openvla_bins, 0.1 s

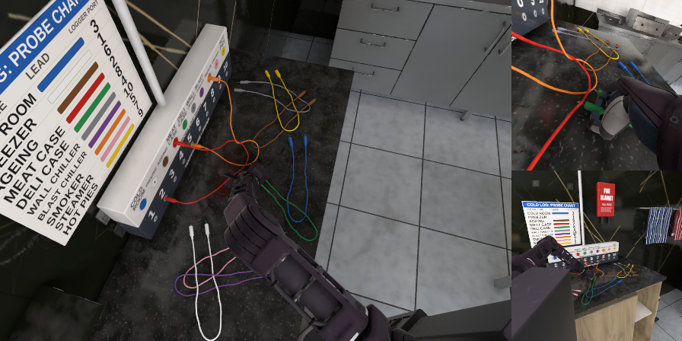R -28 18 1023, -30 22 93, 64 -67 37, 1, tips 14 29 89, 16 48 91, 5 38 53, -9 36 47, -18 35 43. Base. Camera 903, -3 -50 -87

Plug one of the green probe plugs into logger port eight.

134 125 118 128 128 128 0 128 125 130 127 131 130 128 128 128 128 128 128 128 128 128 128 128 128
